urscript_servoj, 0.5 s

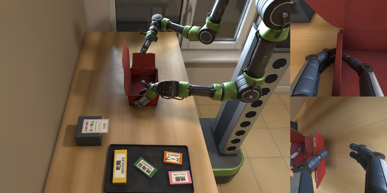R joints 35 0 91 77 -102 66, 496 -273 64, 45 48 -76, -3 -84 -55, 56, tips 0 -37 145, 12 36 146, -12 36 147. L joints -7 -11 100 44 -52 58, 548 114 30, 74 2 -67, -5 -100 -8, 4, tips 0 12 144, 12 -10 145, -12 -9 145. Torso joints 659. Base. Camera 568 948 928, -6 -69 -72, -100 5 3
servoj([0.6024, 0.0053, 1.5831, 1.3374, -1.7878, 1.1589]) # right
rq_move(142) # right
set_thumb([0.000, -0.037, 0.145]) # right
set_index([0.012, 0.036, 0.146]) # right
set_middle([-0.012, 0.036, 0.147]) # right
servoj([-0.1294, -0.1858, 1.7471, 0.7747, -0.9029, 1.0204]) # left
rq_move(246) # left
set_thumb([0.000, 0.012, 0.144]) # left
set_index([0.012, -0.010, 0.145]) # left
set_middle([-0.012, -0.009, 0.145]) # left
set_torso([0.659])
set_base([0.000, 0.000, 0.0000])

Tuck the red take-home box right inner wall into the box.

servoj([0.4601, -0.0775, 1.7199, 1.3454, -1.6504, 1.2466]) # right
rq_move(143) # right
servoj([-0.1240, -0.2055, 1.7235, 0.8468, -0.8487, 0.9193]) # left
rq_move(255) # left
set_thumb([0.000, 0.005, 0.141]) # left
set_index([0.012, -0.005, 0.143]) # left
set_middle([-0.012, -0.004, 0.143]) # left
set_torso([0.658])
set_base([0.000, 0.000, -0.0002])
